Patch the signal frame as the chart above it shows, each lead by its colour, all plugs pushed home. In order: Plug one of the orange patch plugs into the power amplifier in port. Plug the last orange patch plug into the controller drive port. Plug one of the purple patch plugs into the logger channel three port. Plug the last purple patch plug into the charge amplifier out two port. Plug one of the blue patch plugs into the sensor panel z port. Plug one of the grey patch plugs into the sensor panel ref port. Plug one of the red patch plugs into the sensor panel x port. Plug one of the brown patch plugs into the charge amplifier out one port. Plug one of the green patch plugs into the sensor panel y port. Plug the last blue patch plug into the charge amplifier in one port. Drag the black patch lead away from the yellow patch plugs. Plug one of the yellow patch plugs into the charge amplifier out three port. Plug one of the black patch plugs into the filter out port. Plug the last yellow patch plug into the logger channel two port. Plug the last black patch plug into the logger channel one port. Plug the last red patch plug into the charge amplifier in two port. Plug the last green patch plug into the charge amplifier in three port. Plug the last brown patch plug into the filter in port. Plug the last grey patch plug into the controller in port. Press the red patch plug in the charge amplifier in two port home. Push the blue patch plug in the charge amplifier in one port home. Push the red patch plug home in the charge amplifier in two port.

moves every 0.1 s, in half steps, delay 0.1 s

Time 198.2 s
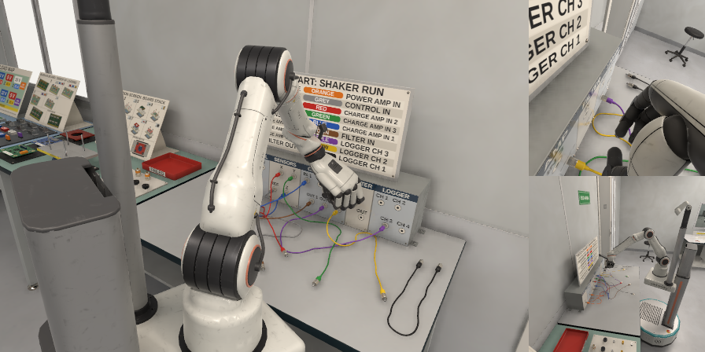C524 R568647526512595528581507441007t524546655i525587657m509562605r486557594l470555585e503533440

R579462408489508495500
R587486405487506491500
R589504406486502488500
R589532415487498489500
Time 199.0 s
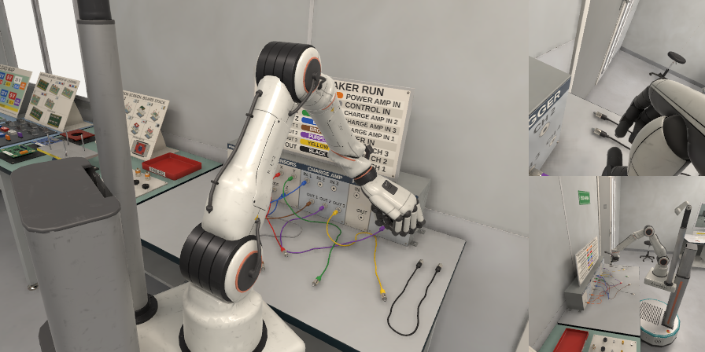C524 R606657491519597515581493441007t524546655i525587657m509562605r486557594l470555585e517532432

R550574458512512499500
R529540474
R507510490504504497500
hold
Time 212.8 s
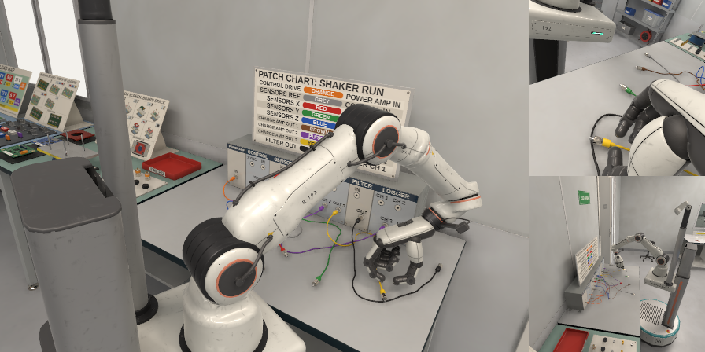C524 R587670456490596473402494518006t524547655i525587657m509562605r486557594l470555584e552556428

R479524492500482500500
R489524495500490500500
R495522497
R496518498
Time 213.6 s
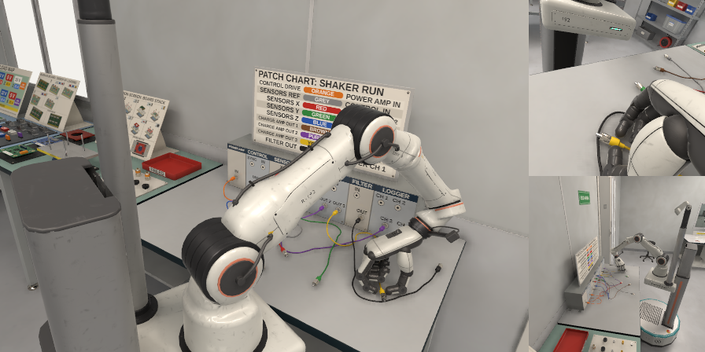C524 R584677455493596472400495509005t524548653i525587657m509562605r486557594l470555584e552558430

R496504498t500498502
Rt500497502
Rt499500502i500498500
R496502498t500503499i501495498m500500499r500500499l501500499
R496500498t501508497i502491496m500500496r500500496l501501496
Rt501514494i502486493m500499495
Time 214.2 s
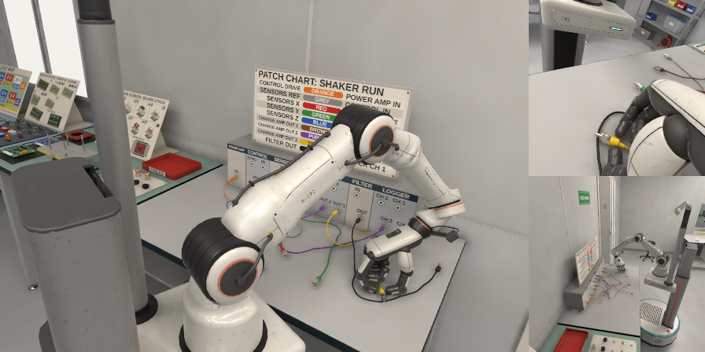C524 R584677455493596472400495508004t525548654i525586656m509561605r486557594l470555584e551558430

Rt501514494i502487494m500500495r500500496l501501496
Rt500509497i501492497m500500495r500500496l501501497
Rt500504499i500496499m500500495r500500496l501501497
R498496499t500503499m500500496r499501496l500501497
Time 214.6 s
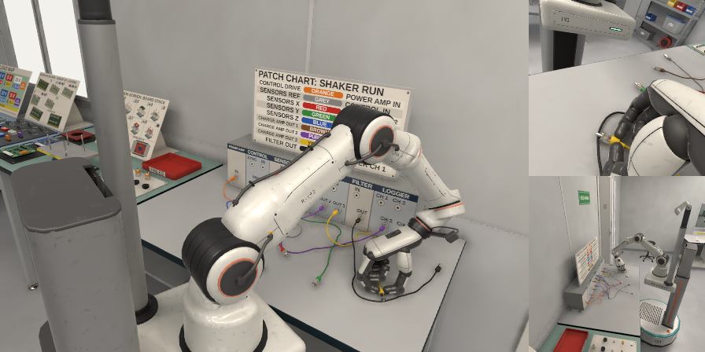C524 R584677455492596472401495509000t525553653i526581655m509561598r486557588l470557579e551558430

R497492501t501505498i501495498m500500496r499501496l500500497
R498490513t501504498m500500496r500501496l500501497
R501488530t500506498i501494498m500500496r500501496l500501497
R503484548m500501497r500501497l500501497
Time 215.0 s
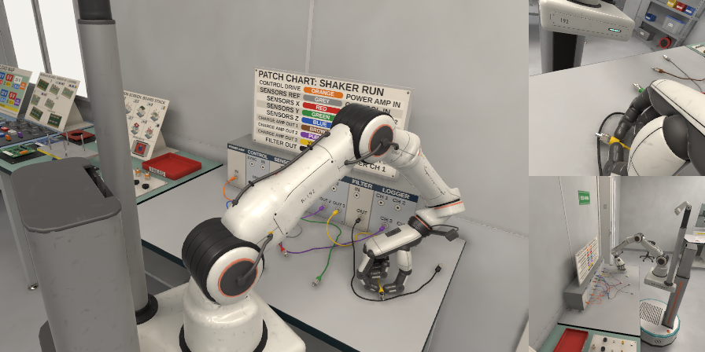C524 R584676457492596472401495509000t525553653i526581655m509561592r486558583l470558575e551558432

R502476555m500502498r499501497l500501498
R502460546
R499446529500502500500t501508497i502492496m500502499r499502499
R494450517500520500500t501510496i502490495r500502499
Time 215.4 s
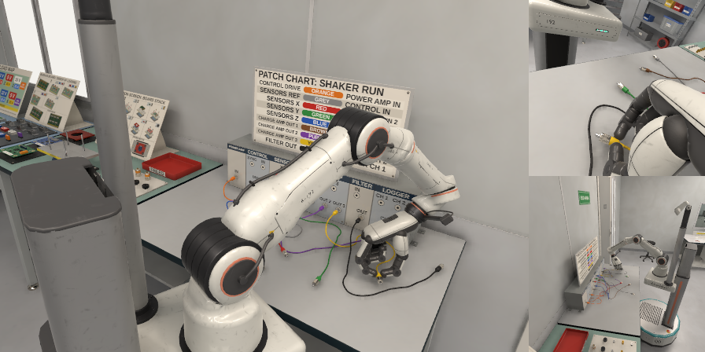C524 R584669467493596472401495509000t525553653i526581656m509563590r486559580l469559572e549559435

R488466510496538498500t501511495i502488494
R487470509496554500500t501513494i502487493
R482468513496564503500t502514493i503485492
R486466515497566505500t502515493
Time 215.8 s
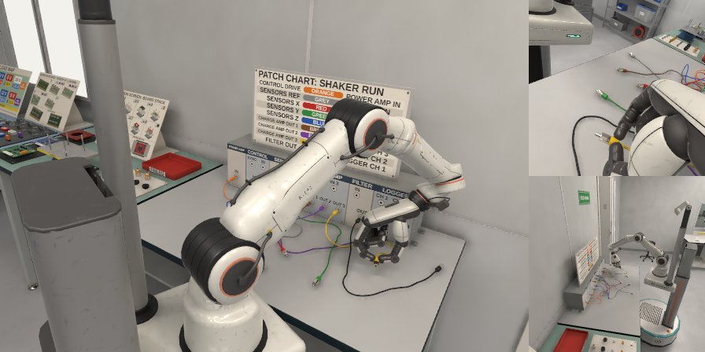C524 R581661471485595472408497539000t525553654i526581656m509564589r486561579l469559572e548552429

R488464516498566508500t502516492i503484491
R490462520500566509500
R494464521502566510500
R497464523505566509500
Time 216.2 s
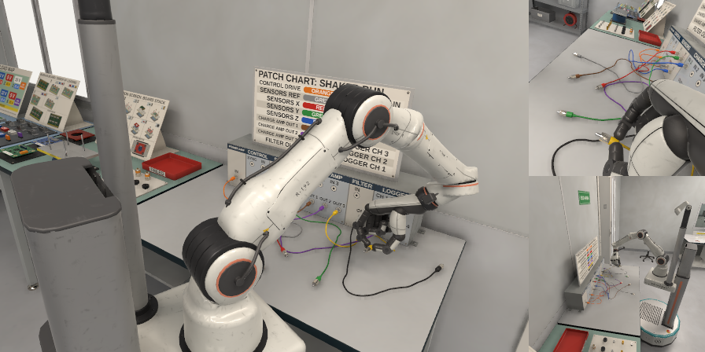C524 R578653476468593482438494578000t525553654i526581656m509564589r486561579l469559572e544544421

R499464524507566508500
R504464524507566508500
R508468524506566505500
R511474523503566504500
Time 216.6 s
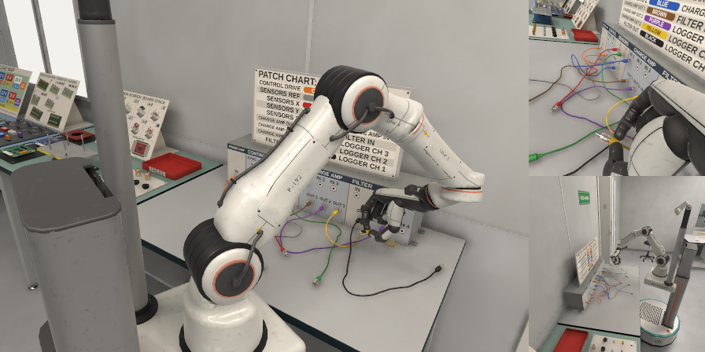C524 R578646483458591503483489598000t525553654i526581656m509564589r486561579l469559572e536534413

R512478521501566503500
R513484518502566501500
R514490516500566500500
R514494512497566501500
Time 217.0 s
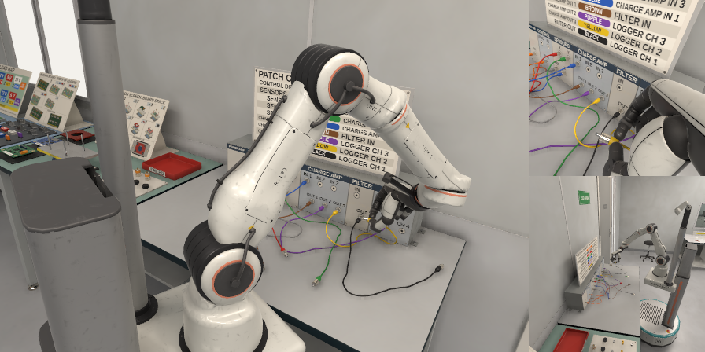C524 R581642489461589522527488596000t525553654i526581656m509564589r486561579l469559572e527527408

R513496509495566502500
R513498504495564502500
R514498503493564501500
R514498498494566504500
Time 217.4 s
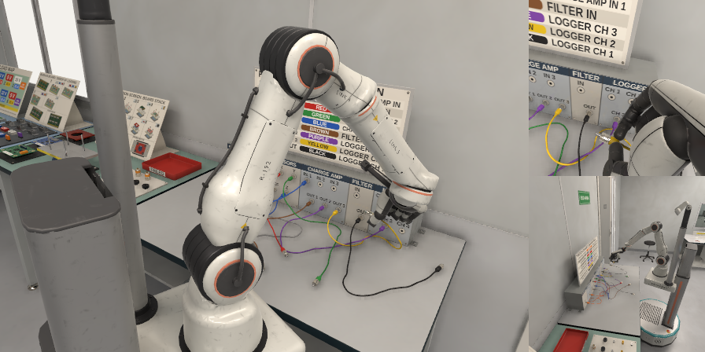C524 R586642493474589537574493567000t525553654i526581656m509564589r486561579l469559572e512520405

R513498497494564504500
R512498499496562504500
R512498504495560506500
R508498506496552504500
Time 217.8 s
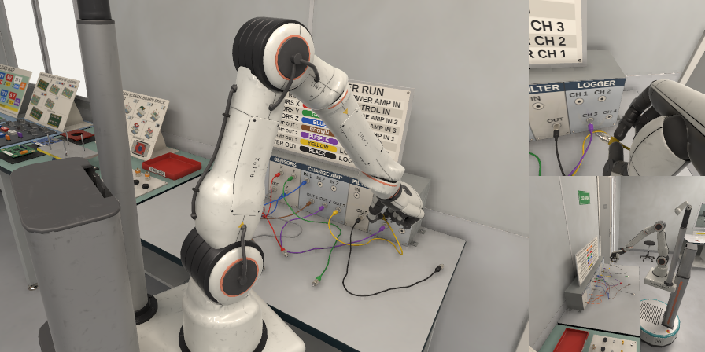C524 R590641494489589544597500525000t525554654i526581656m509564589r486561579l469559572e504519405

R509498509496546503500
R510502512497544501500
R509510513495546502500
R507516517493552501500
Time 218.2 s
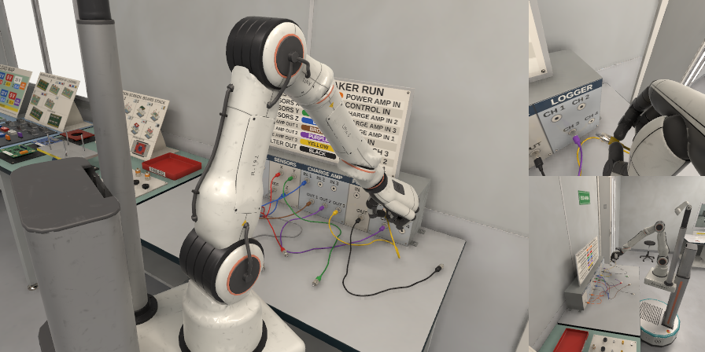C524 R593642496502590544599503489000t525554654i526581656m509564589r486561579l469559572e504520410

R506520519492554498500
R505524521491550496500
R504522520491544496500
R502518514492536494500
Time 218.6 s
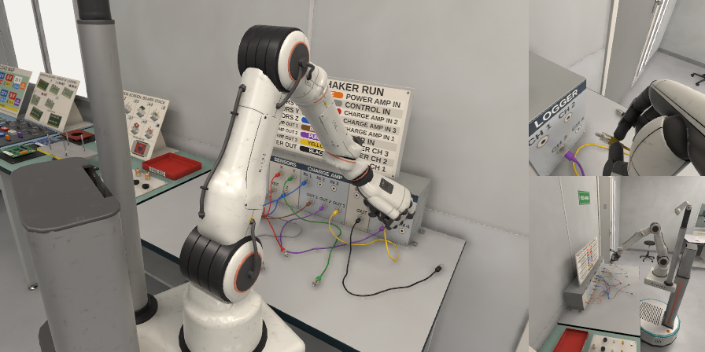C524 R596647499518592535588501452000t525554654i526581656m509564589r486561579l469559572e509525424

R499508506496520496500
hold
hold
Rt501511495i503488493m500500499
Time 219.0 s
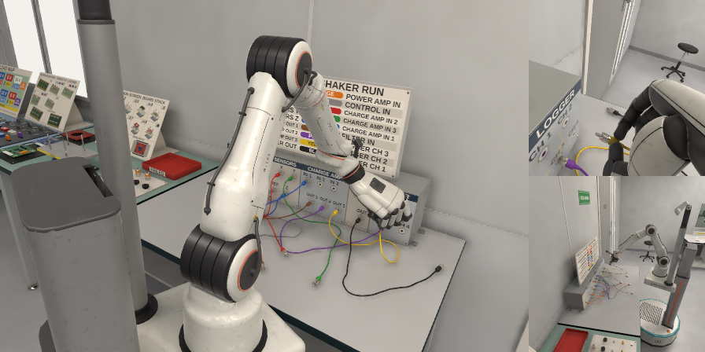C524 R596649501524592529581497441000t525554654i526581656m509564589r486561579l469559572e510527428

Rt500506498i501492496r499501499l500500499
hold
R502496496i501492496
Rl501500500
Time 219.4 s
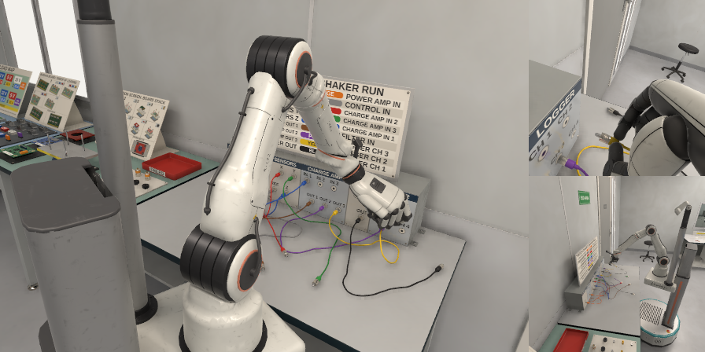C524 R596649501524592529581497441000t525553654i526580656m509564588r485561579l468559571e510527428

hold
hold
R509496513496500503500
R520496528491498505500
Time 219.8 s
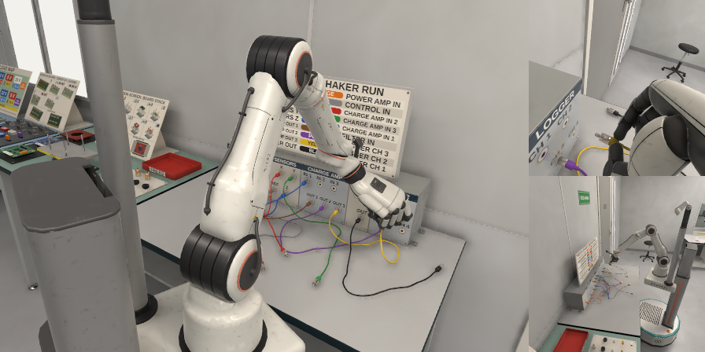C524 R596648501524593529581498441000t525553654i526580656m509564588r485561579l469560571e510528429

R526496537490498506500t501507497i502492495
R526496537493500505500t501509496i502490494m500500501l500500501
R521496530t501511495i502488493
R515498519t501513494i502487492
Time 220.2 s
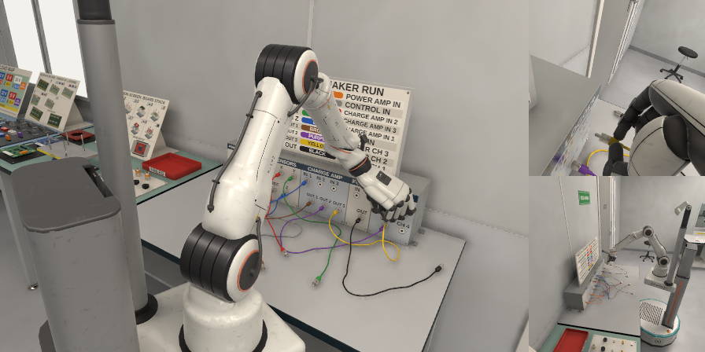C524 R602648509520595523581497442000t525553654i526580656m509564589r485561579l468560572e515533436

R510496512t501514493i503485491
R507496508t501510496i502489494m500500499l501500500
R504496504t500506497i501492496
R503496504t501508497i502491495
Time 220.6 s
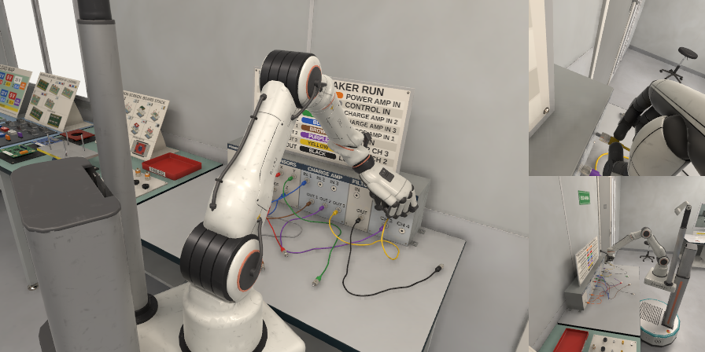C524 R604648512520595523581497442000t525553654i526580656m509564589r485561579l468560572e516534437

Rt501510496i502489494
Rt502512495i503487493
Rt502513494i503486492
Rt502515493i503484491m500500501
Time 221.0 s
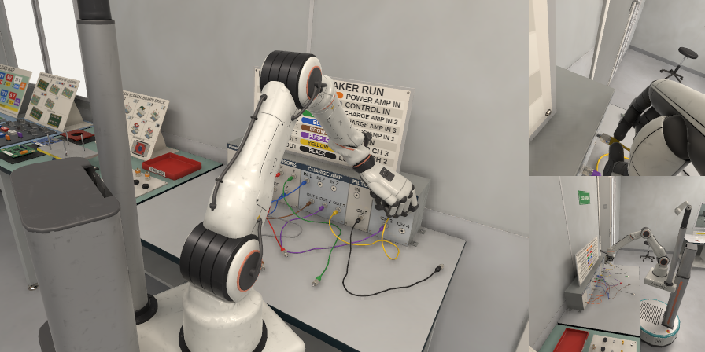C524 R604648512520595523581497442000t524553654i526581656m509564588r485561579l468560572e516534437

Ri503483490
R499498502t503515492
R501498503
R502496505
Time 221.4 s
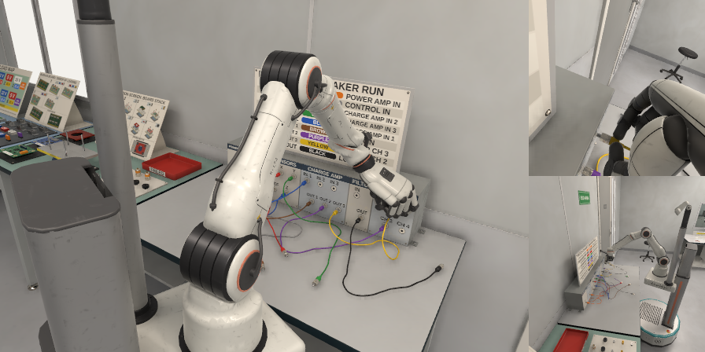C524 R604648512520595523581497442000t525554654i528581657m509564589r485561579l468560572e516535437

R501494507
hold
hold
R503494508t503518490i502480487
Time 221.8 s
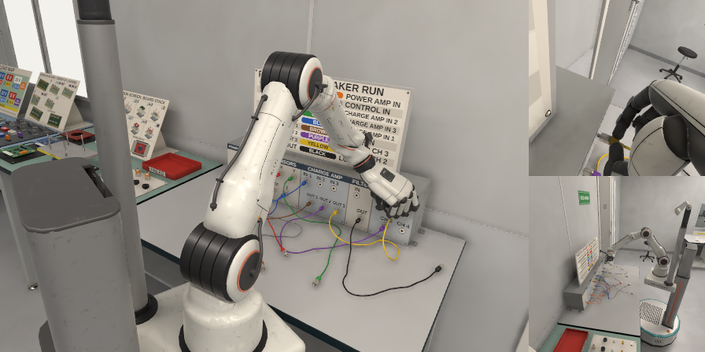C524 R605648512520595523581497441000t524554654i528581657m509564589r485561579l468560572e516535437

R506492510t503519489i502479486
R505492512t504520489
R507494512
R508494515
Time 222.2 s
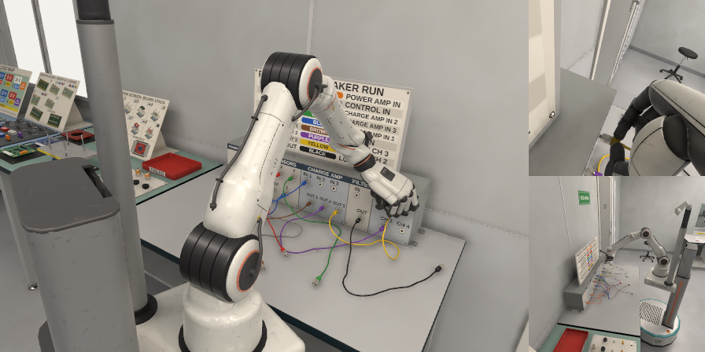C524 R605648513520595523581497442000t523554654i526581657m509564589r485561579l468560572e516535438

R508494515
R505496512
R507496512
Rt505520489i504479487
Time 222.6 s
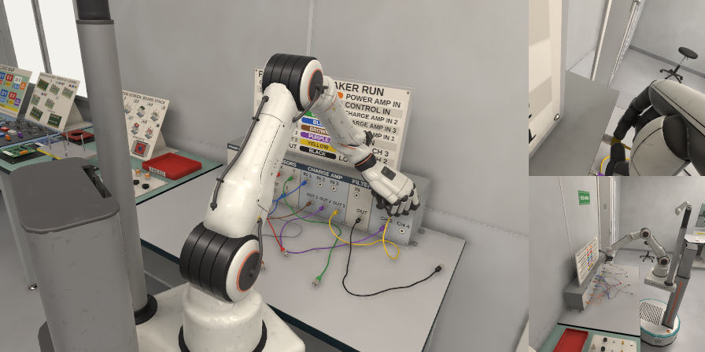C524 R606648514520595523581497442000t521554654i526581657m509564589r485561579l468560572e517536439

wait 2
R501496503t503510495i502489494
R496498496t501500500i500499500l500500501
Rt500499500i500501500l500500501
R496500496t500498500i500502500l501500500
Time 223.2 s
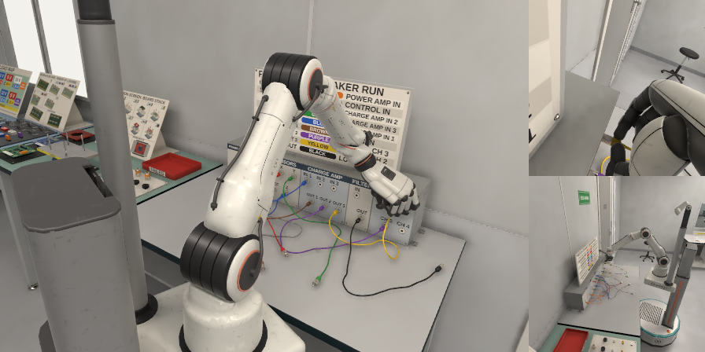C524 R606647514520595524582497442000t522554654i526582657m509564589r485561579l468560572e516535438

Rt500497500i500502500l501500500
Rt500497500i500502500
Rt501495500i499504499m500498506r500498505l501497503
Rt502496500i499504499m500497510l501499503
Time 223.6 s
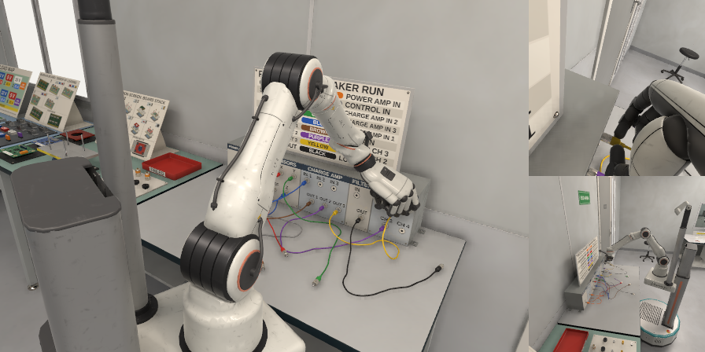C524 R605648514520595524582497442003t522550654i525585657m509564590r485561580l468559573e516535438

Rm500497511r501497510l501499506
Rt502498501i500501500m499500509r500499506l501499504
R499496497i500499500m500500503r500500505l502497505
R498496495m500500503r500500503l501498505
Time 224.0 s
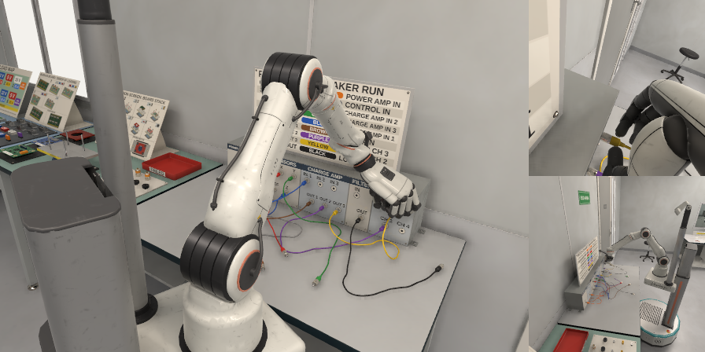C524 R605648514520595524582497442007t524546655i525588656m509561602r486558589l469556579e516535438

R494494490m500501503r500500503l501499506
R490488484m500501503r500500503l500500503
R486472478r500499502l500500502
R488462470r500499502
